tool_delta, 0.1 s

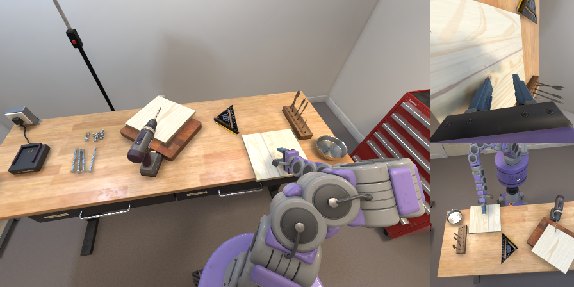R 321 781 564, -13 61 78, -10 -80 60, 45. Base. Camera 1733, 0 78 63, 100 0 0

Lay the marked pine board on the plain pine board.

R500485487501500500502 B500500500
